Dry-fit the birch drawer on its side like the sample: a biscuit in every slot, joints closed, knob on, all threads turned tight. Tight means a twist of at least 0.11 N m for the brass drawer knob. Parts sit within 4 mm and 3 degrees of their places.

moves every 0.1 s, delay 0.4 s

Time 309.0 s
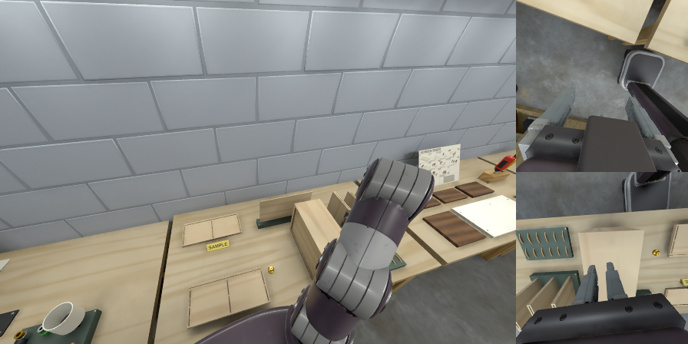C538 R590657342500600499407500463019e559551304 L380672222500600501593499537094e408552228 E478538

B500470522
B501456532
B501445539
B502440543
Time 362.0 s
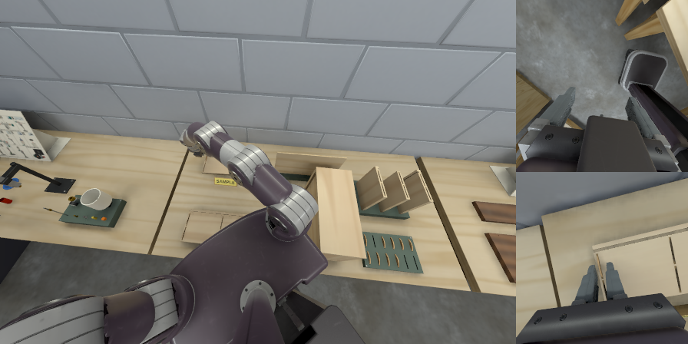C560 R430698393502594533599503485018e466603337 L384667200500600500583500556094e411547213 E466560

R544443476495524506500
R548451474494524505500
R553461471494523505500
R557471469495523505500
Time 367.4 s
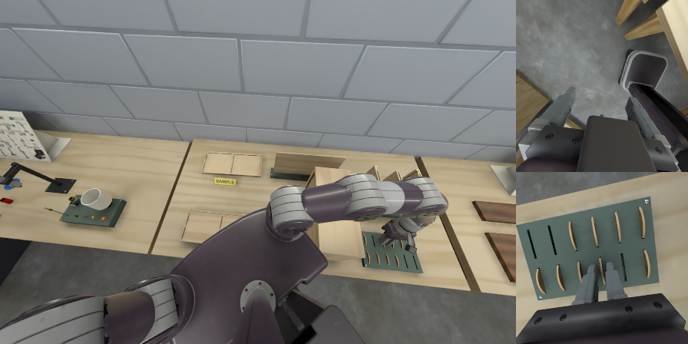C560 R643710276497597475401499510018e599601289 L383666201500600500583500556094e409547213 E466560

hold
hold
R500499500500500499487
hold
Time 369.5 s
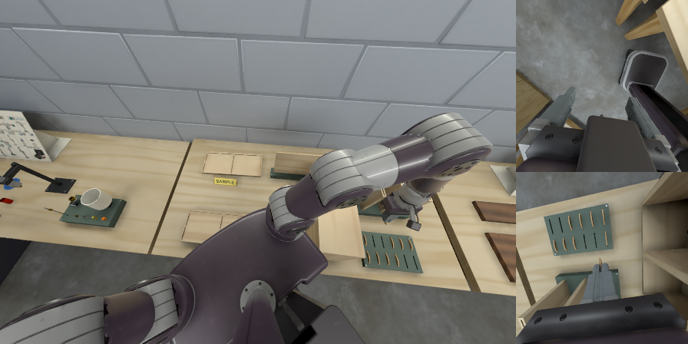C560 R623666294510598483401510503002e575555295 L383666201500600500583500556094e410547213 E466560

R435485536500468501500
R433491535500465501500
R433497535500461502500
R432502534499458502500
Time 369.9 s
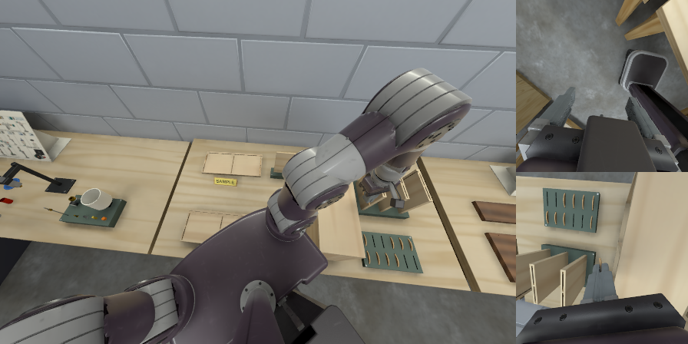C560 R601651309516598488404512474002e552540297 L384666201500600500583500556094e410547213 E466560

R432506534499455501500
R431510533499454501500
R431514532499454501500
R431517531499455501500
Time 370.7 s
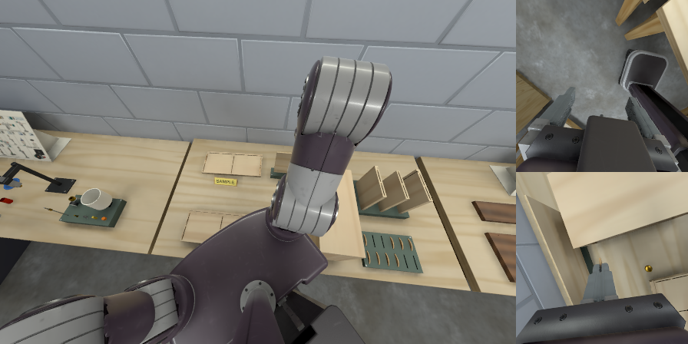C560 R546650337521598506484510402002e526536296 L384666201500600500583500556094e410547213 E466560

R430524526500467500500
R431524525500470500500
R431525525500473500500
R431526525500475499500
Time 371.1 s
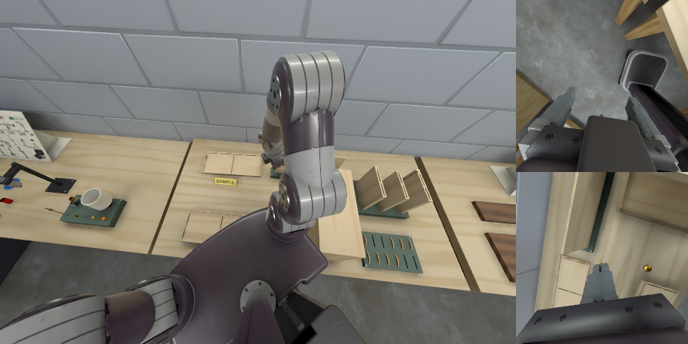C560 R518658349516598515542507409002e517540309 L384667201500600500583500556094e410547213 E466560

R432526524501477499500
R432527523501478499500
R432526522501480500500
R431527522501482499500
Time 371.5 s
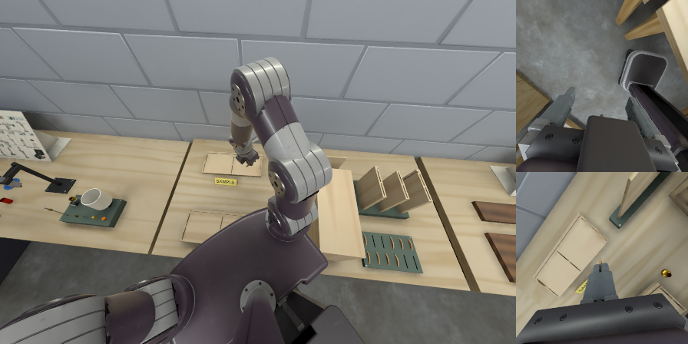C560 R489669359510597520576505435002e500550321 L384667201500600500583500556094e410547213 E466560

R431526522501483499500
R433526521501483499500
R435527519501484500500
R446531516501488500500
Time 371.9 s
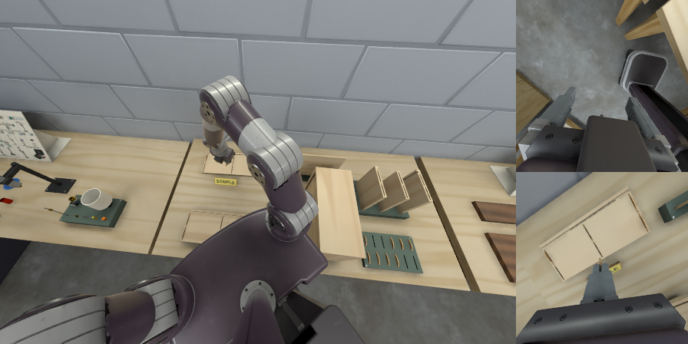C560 R462680368507597522592502461002e482564328 L384667201500600500583500556094e411547213 E466560

R460535512501491500500
R478534507
R491530503501497501500
R498517501
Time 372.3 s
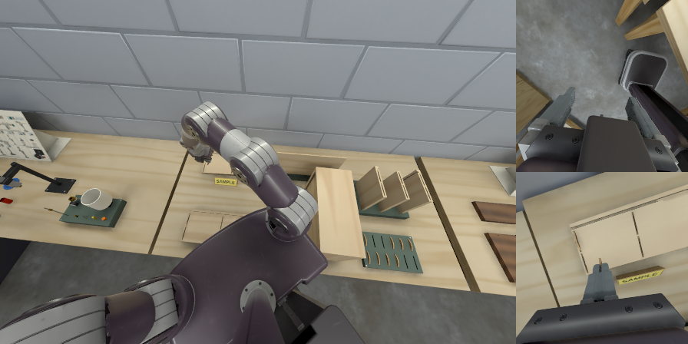C560 R434692377505597524599499484002e467584332 L384667201500600500583500556094e411547213 E466560

R500506500
hold
hold
hold
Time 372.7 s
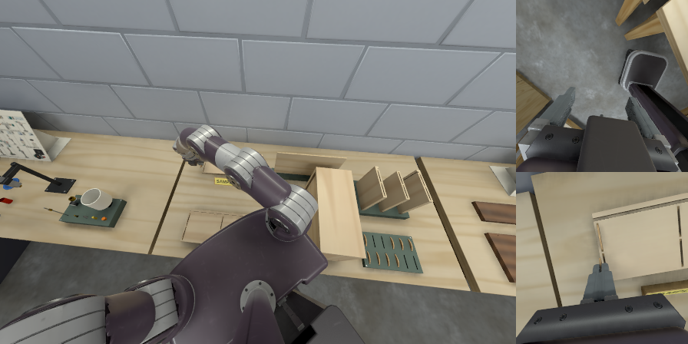C560 R423707380503597525600498493002e462605332 L384667201500600500583500556094e411547213 E466560

hold
R502499500
R503499499
hold
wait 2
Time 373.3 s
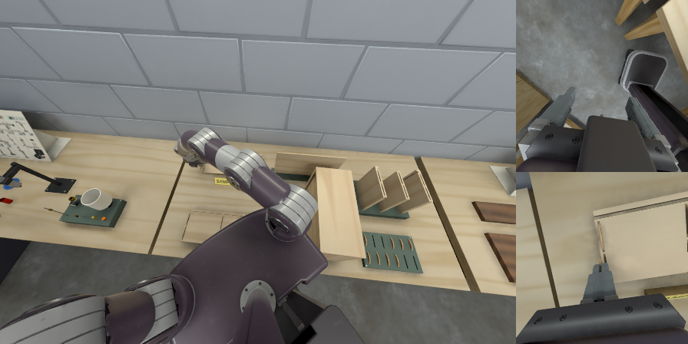C560 R423707380503597525600499493002e462605332 L384667201500600500583500556094e411547213 E466560

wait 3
R503501500
R505504499500501501500
R506506499
R504506500
R502508500
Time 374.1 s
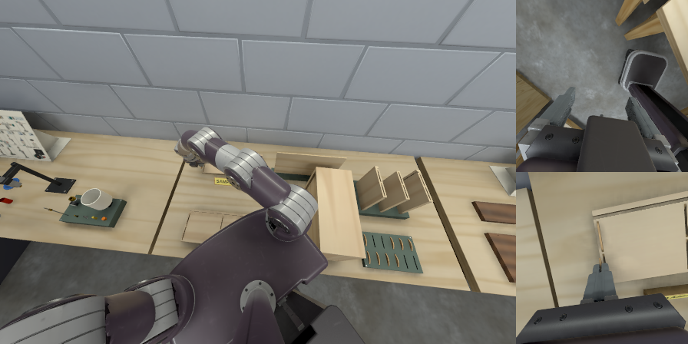C560 R423707380503597525600499493002e462604332 L384667201500600500583500556094e411547213 E466560

R501510500
R501512500
R501515499
hold
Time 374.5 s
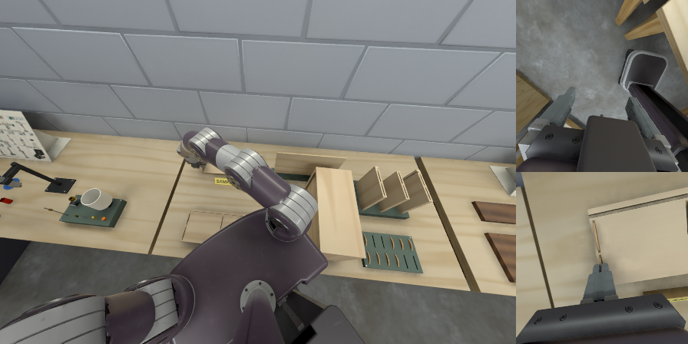C560 R425710380502597525600500492002e462605333 L384667201500600500583500556094e411547213 E466560

R501509499
R501510499
R501511499
hold
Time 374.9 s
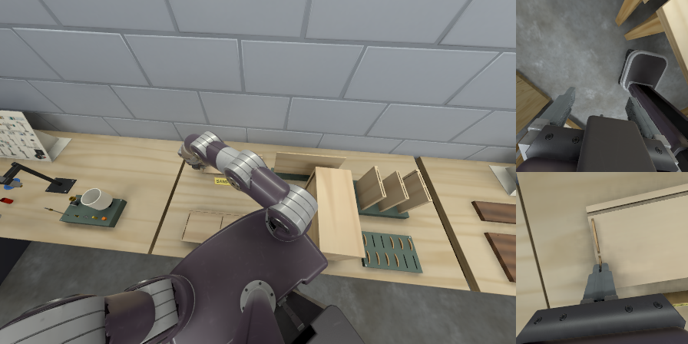C560 R424713381502597526600500492002e461609334 L384667201500600500583500556094e410547214 E466560

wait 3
R501506499
R501502499500500500516
R501501499
hold
hold
R503499499
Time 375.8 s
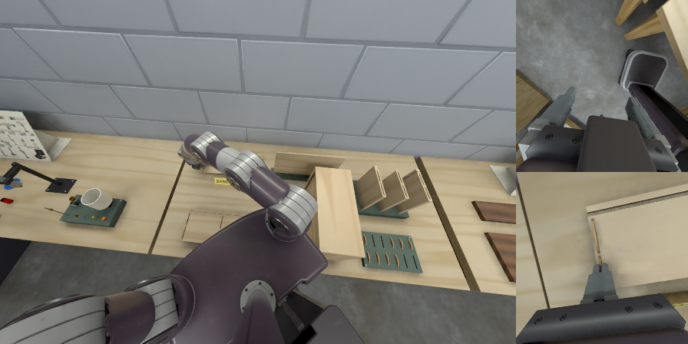C560 R424713381502597526600500492002e461609334 L384667201500600500583500556094e410547214 E466560

R503487499
R502474500
R501469500
R501474499
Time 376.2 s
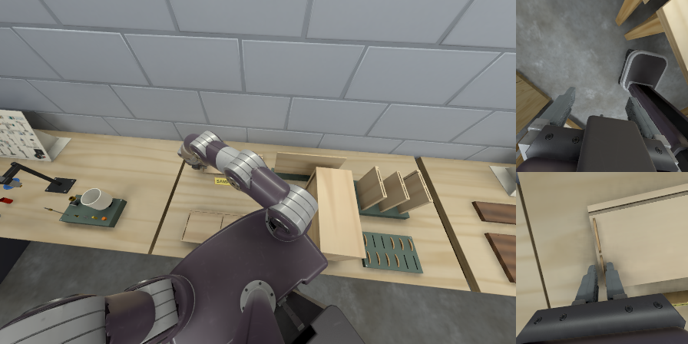C560 R424713380502597526600500492018e462608333 L384667201500600500583500556094e411547213 E466560

R501484500
hold
R502499500
hold
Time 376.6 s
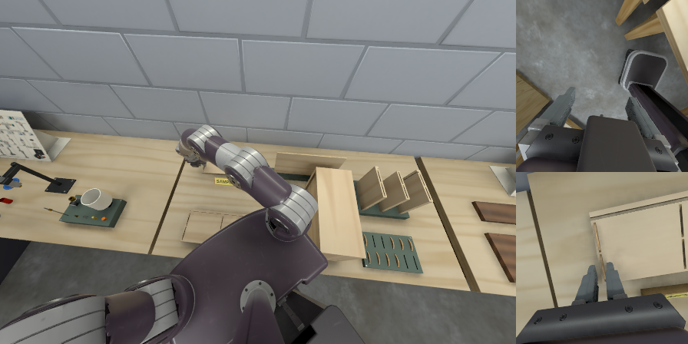C560 R425705380502597526600500492018e463601332 L384667201500600500583500556094e411547213 E466560

hold
R501498500
R501494500e500501500 L502495500e498495499
R501487500 L502487500e498487499
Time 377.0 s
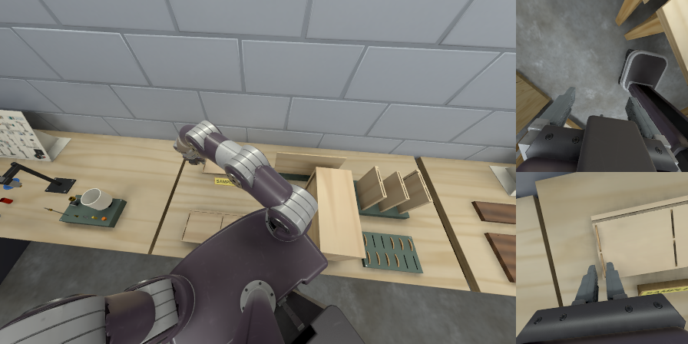C560 R425701380502597526600500492018e463597332 L384667201500600500583500556094e411547213 E466560

R501480499e499480501 L501479500e499480500
R501474499e498473502 L501474500e499475500
R501470500e500471501 L501470500e501472501
R501469500e501471500 L502469499e503472501
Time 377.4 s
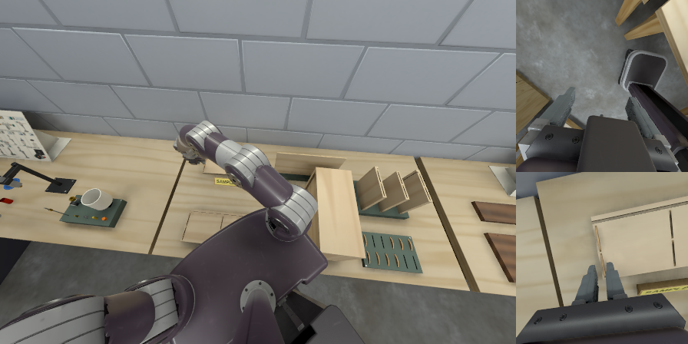C560 R425700380502597526600500492018e463598332 L384666201500600500583500556094e411548213 E466560

R501471500e501473500 L502471499e502474501
R502475499e500476500 L501474500e500476500
R502479500e500480501 L501479500e497479499
R501485500e500485501 L501485500e494484498
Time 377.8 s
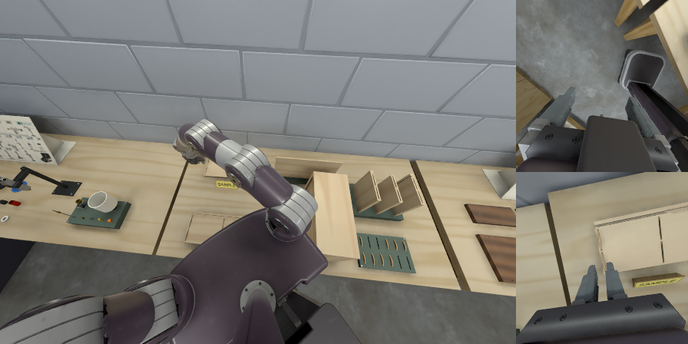C560 R424699380502597526600500492018e463598332 L384665201500600500583500556094e411547213 E466560

hold
hold
hold
hold
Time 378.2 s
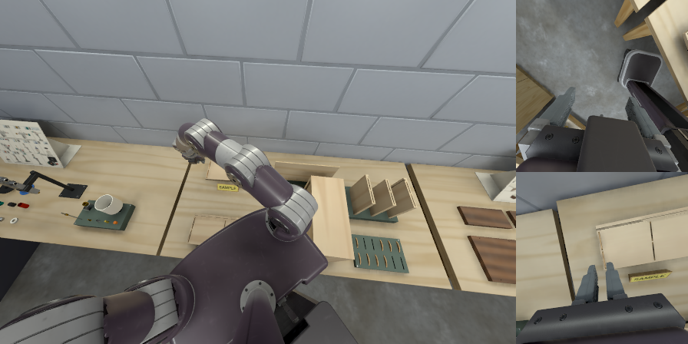C560 R424699380502597526600500492018e463597332 L384665201500600500583500556094e411546213 E466560

hold
B499499500
B491494500
B478486500
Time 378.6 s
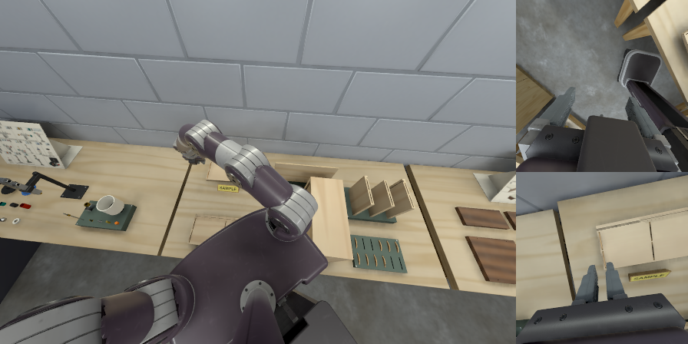C560 R425700380502597526600500492018e463597332 L384666201500600500583500556094e411546213 E466560

B468480500
R507495497500500501500 B467479500
B476484500
hold
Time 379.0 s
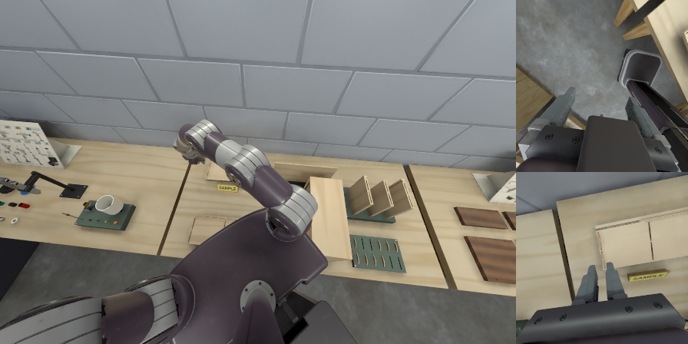C561 R426701379503597525600499492018e464597332 L385666200501600500583499556094e412546213 E466560

hold
hold
hold
hold
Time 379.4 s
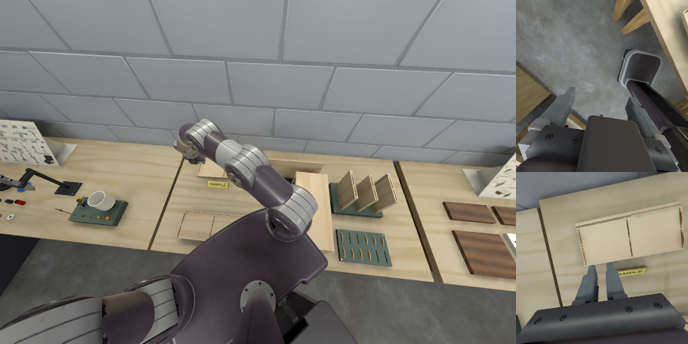C560 R423699381501597526600501492018e458596334 L382665201499600501582500557094e406546215 E466560

hold
R505497499
hold
hold
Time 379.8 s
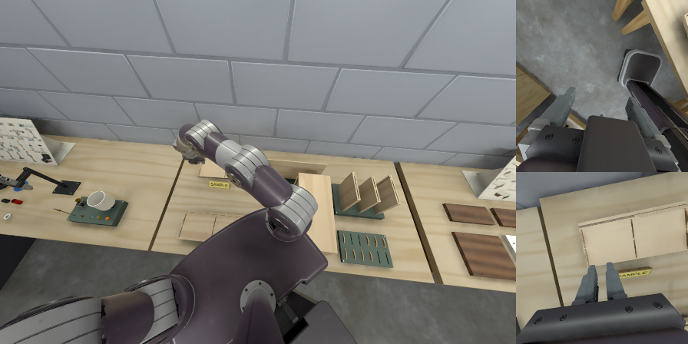C561 R426701379503597525600499492018e465597331 L385666200501600500583499556094e413546212 E466560

hold
R516493497499505502500
R534486494499511503500
R550480491498517504500
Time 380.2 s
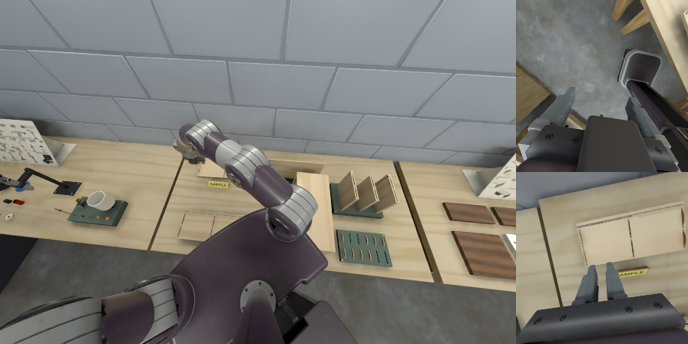C560 R424700380502597525600500492018e462597333 L384666201500600500583500556094e410546213 E466560

R561477489497521505500
R567474487497523505500
R568474487497524505500
R568474487496525505500
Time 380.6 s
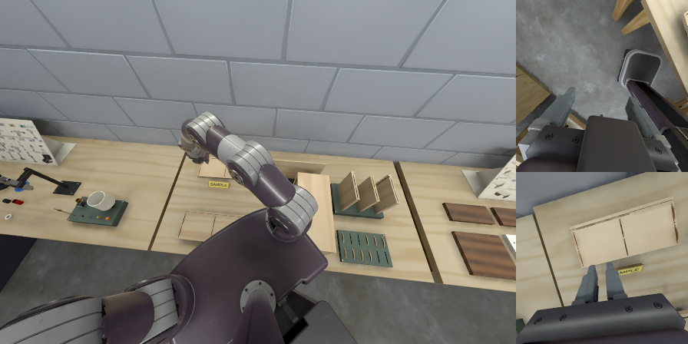C560 R433697378502597524598503482018e466590333 L384666201500600500583500556094e411546213 E466560

R569473486496525504500
R570474486496524503500
R570475485496524503500
R569479484496525503500
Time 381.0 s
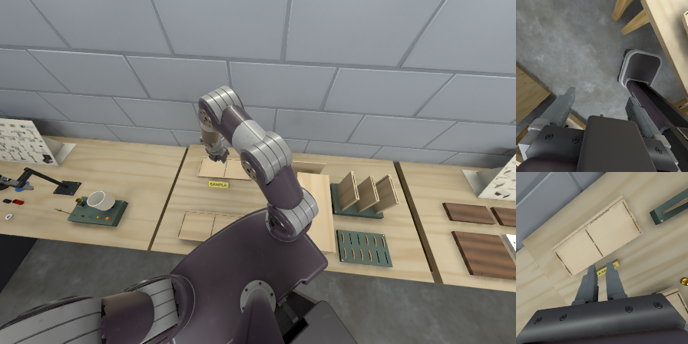C560 R459686374501598520587510451018e479572334 L384666201500600500583500556094e410546213 E466560

R568482482496525503500
R568486479496525503500
R568490476496525502500
R568495473496525502500
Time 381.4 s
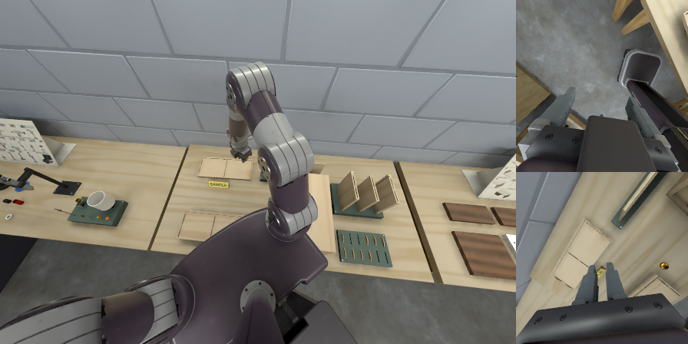C560 R486675368500599515564511424018e497557332 L384666201500600500583500556094e410546213 E466560

R568498472496524502500
R569499471496525501500
R569500470496525501500
R568500469496525500500
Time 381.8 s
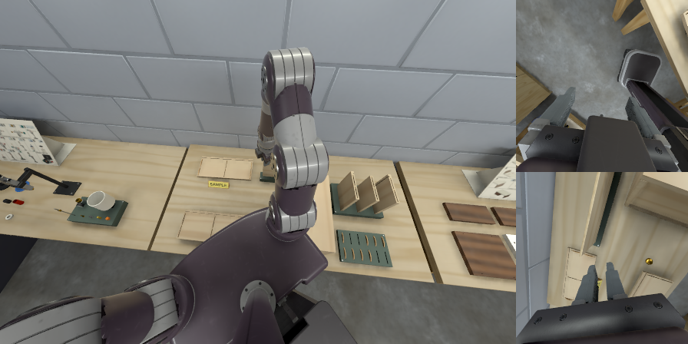C560 R514670359500599510533510406018e515548329 L384666201500600500583500556094e410546213 E466560

R568500469496524500500
R568501469496525500500
R568501470496525499500
R567503469495525499500
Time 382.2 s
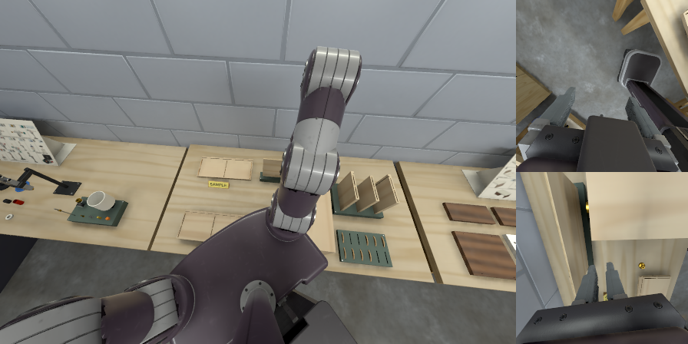C560 R541670347499600505498505400018e533546324 L384666201500600500583500556094e410546213 E466560

R566506468495525499500
R563512467495525499500
R560517466495525498500
R556524465495524498500
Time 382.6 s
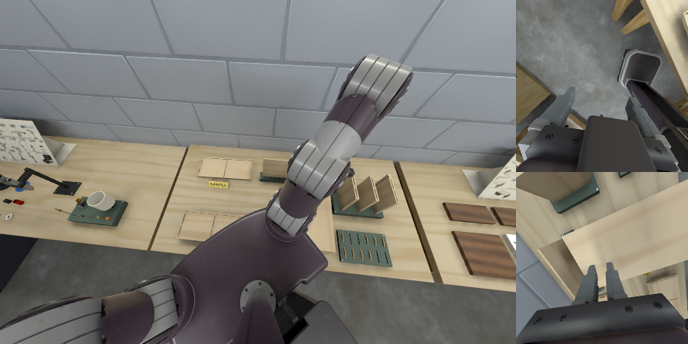C560 R572671334498600501459500409018e555548316 L384666201500600500583500556094e410546213 E466560

R554529464496524497500
R552533463496525497500
R551535462495525497500
R551537462495524497500
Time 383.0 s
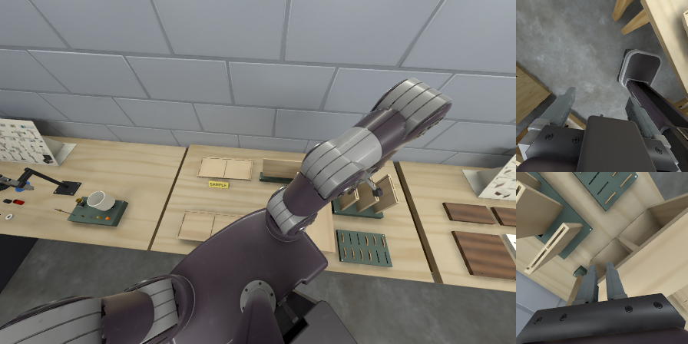C560 R594676322498600496433495426018e568553311 L384666201500600500583500556094e410546213 E466560

R550537462495524496500
R550537462495525496500
R550537462496525496500
R549536463496524496500
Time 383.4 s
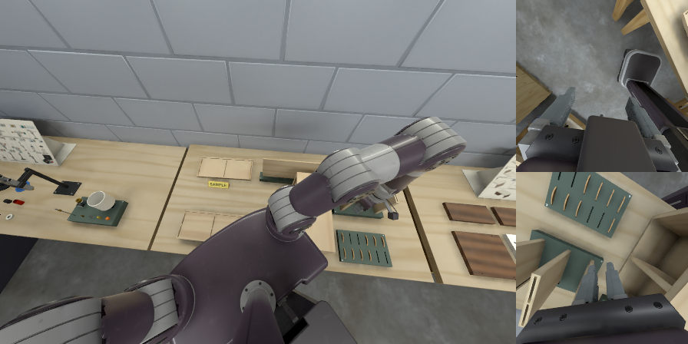C560 R615690306497600491412493454018e584568304 L383666201500600500583500556094e409546213 E466560

R546535465496522495500
R536536472496517496500
R524537482497512497500
R512535491498506497500
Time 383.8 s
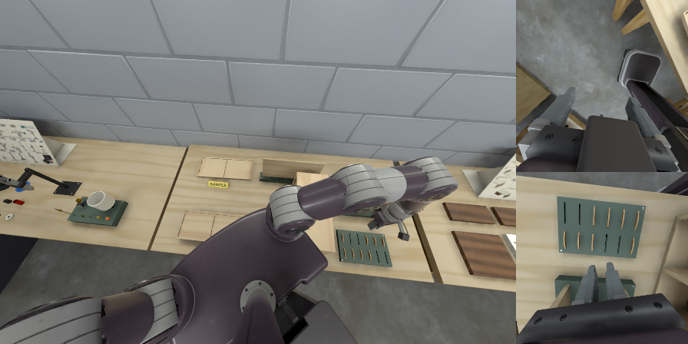C560 R635706291496599487401495487018e596588295 L383665201500600500583500556094e409546213 E466560

R504530497
R501518500
R500506500500500499500
R499500500
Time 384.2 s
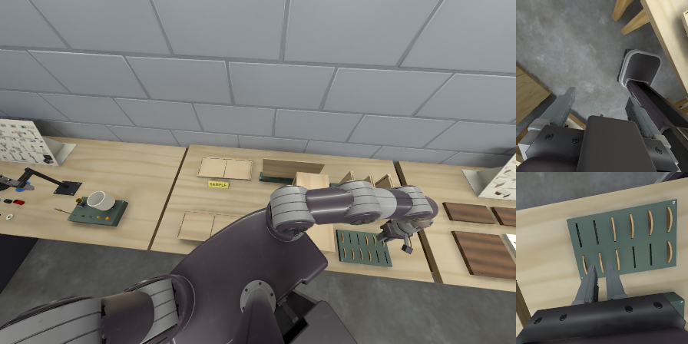C560 R648721281496599483401498510018e601612289 L383665201500600500583500556094e409546214 E466560

R499499500
hold
hold
hold
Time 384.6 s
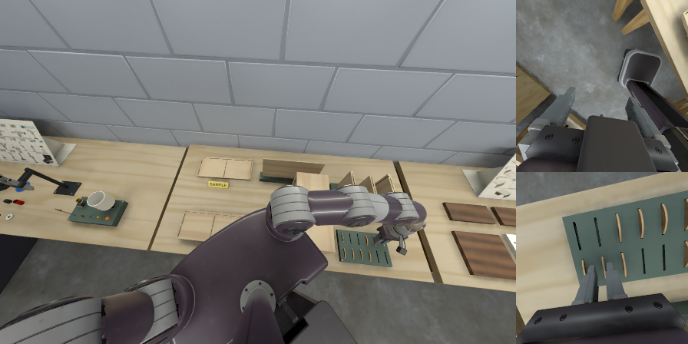C560 R649728280497599483401499510018e600622288 L383666201500600500583500556094e409546213 E466560

hold
hold
R498499501
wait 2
R499499500
hold
R498502500
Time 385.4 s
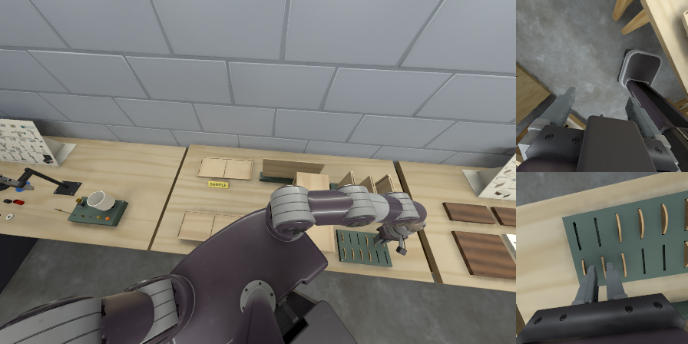C560 R649728280498599483401499510018e600622288 L383666201500600500583500556094e409546213 E466560

R497509501500501500500
R497512502
R499511501
R500506501500500499494
R499503500
hold
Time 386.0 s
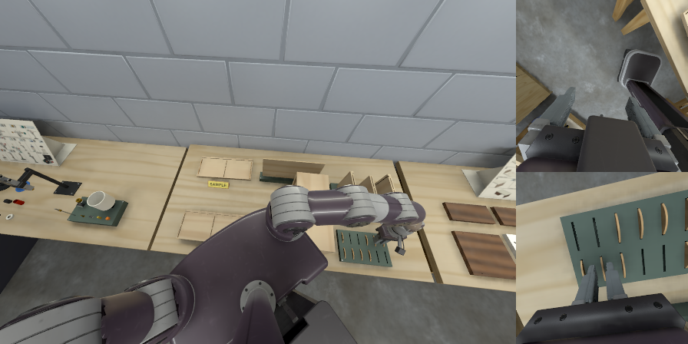C560 R648730280497599483401499511018e600624289 L383666201500600500583500556094e409546214 E466560

R499500500
R499499501500500500487
hold
hold
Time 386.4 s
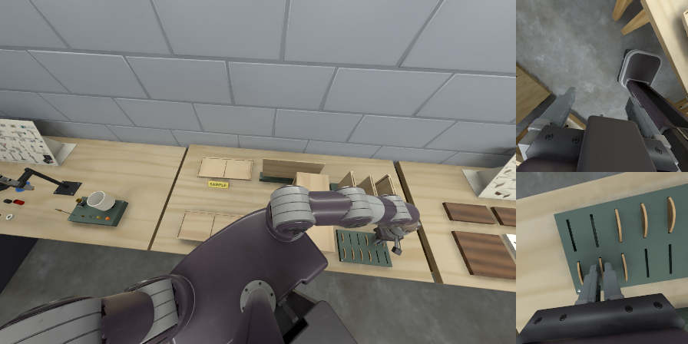C560 R648733280498599483401500511012e599627289 L383665201500600500583500556094e409546213 E466560

hold
R499493500
R499486500
R497475501499498500500
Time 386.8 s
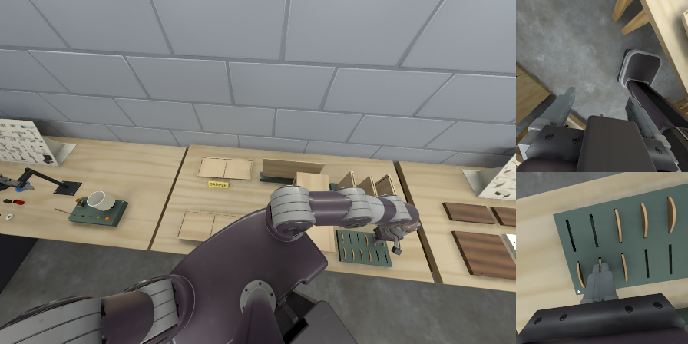C560 R648733280498599483401500511002e599628289 L383666201500600500583500556094e409546213 E466560

R492465503499495502500
R480455508498485504500
R467449513497476506500
R456447518497475506500
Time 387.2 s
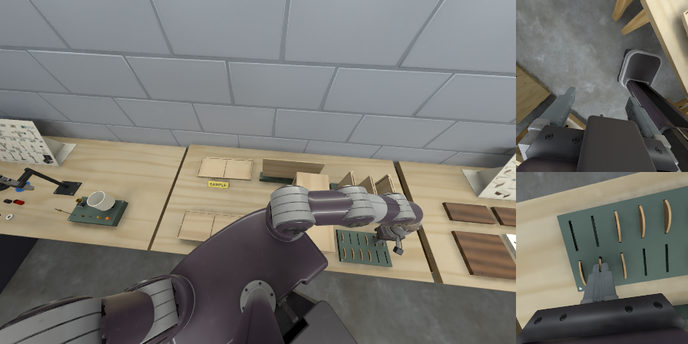C560 R648730280498599483401500511002e600624289 L383665201500600500583500556094e409546213 E466560

R451447521498478505500
R448449522499481504500
R446451523500482503500
R444455525501481503500
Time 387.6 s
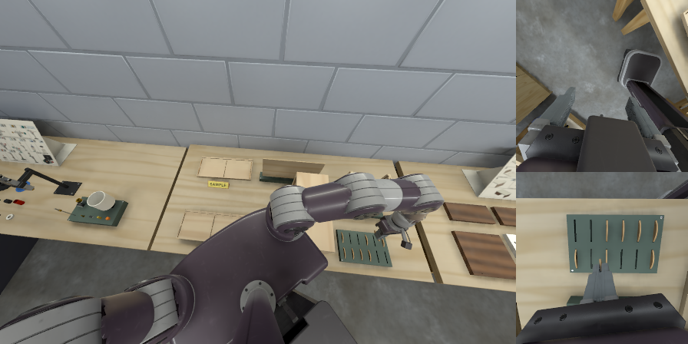C560 R639711284498598480401496487002e599602292 L383665201500600500583500556094e409546214 E466560

R443458526501480502500
R442462528501479502500
R440466529501476502500
R438471530501473502500
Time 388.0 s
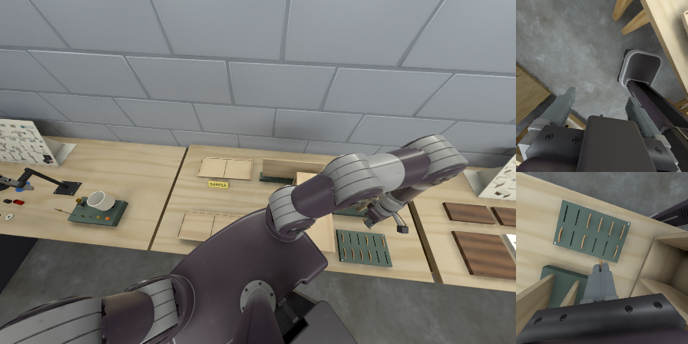C560 R619691294501598479409493460002e589574299 L383666201500600500583500556094e409546213 E466560

R437475531501470501500
R436480532501467502500
R435485533501463502500
R435492533502460502500
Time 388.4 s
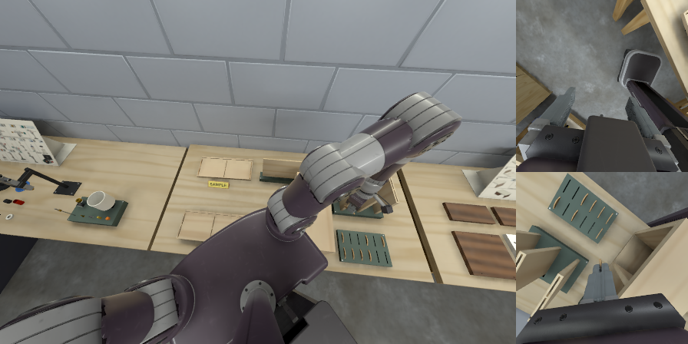C560 R595675305507598481427492433002e570555305 L384666201500600500583500556094e410546213 E466560

R434497534502457503500
R434502535501455503500
R434506537501455503500
R434512537502457503500
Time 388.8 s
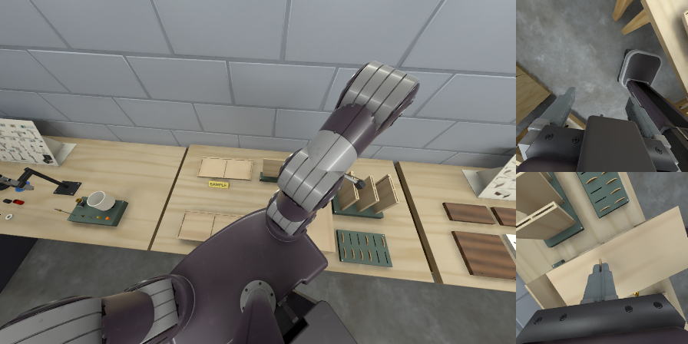C560 R569667319515598487467493406002e548545309 L384666201500600500583500556094e410546213 E466560

R434516536502459503500
R435519535501462503500
R435521535501465502500
R436524535501469502500
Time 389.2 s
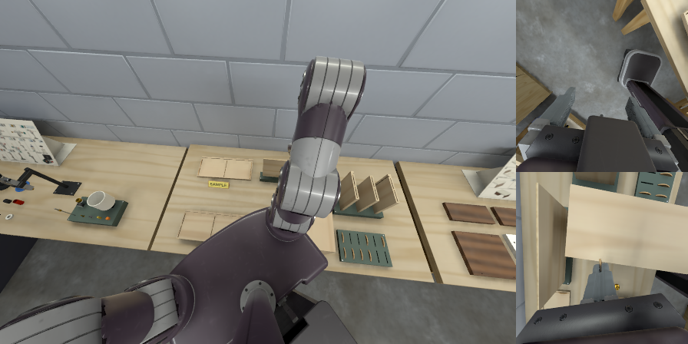C560 R542668334518598499529494405002e530544313 L384666201500600500583500556094e410546213 E466560

R437527534501473502500
R438529534501476503500
R439531534501479503500
R440533533502481502500
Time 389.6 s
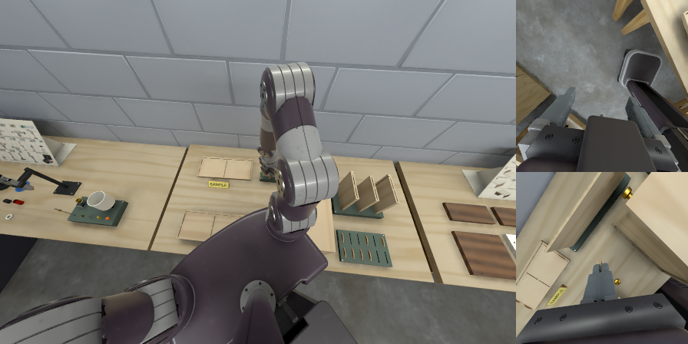C560 R516676348515599508573495432002e514551322 L384666201500600500583500556094e410546213 E466560

R440534533502483502500
R440535533501485502500
R442537532501486502500
R443538531502487502500
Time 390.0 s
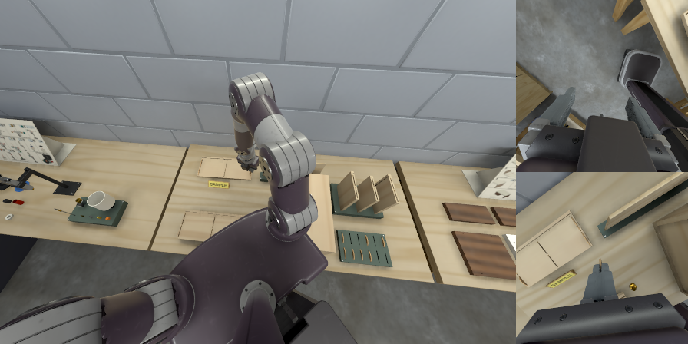C560 R491689361509599512591497459002e498563334 L384666201500600500583500556094e410546213 E466560

R445539530502488502500
R454543525501490502500
R465545519501493502500
R480540512502496501500
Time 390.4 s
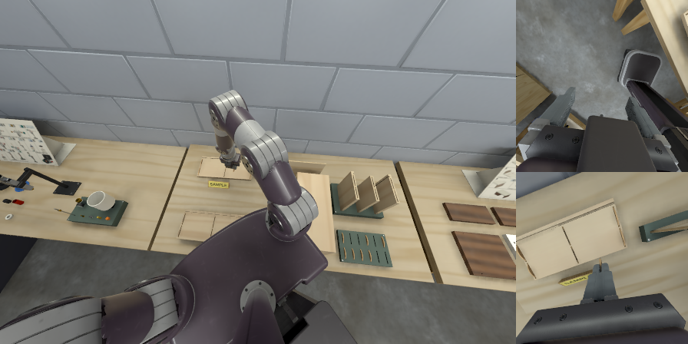C560 R467704374506599515598498479002e482580342 L384666201500600500583500556094e410546213 E466560

R492531505501498501500
R498518501501499501500
hold
R501500500
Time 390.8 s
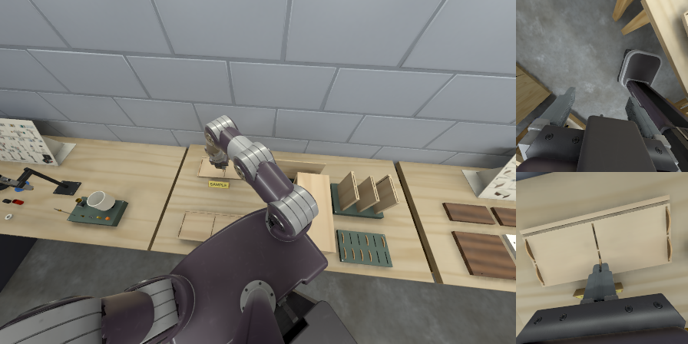C560 R450724383503599516600499491002e473608344 L384666201500600500583500556094e411546213 E466560

hold
hold
hold
R502500500
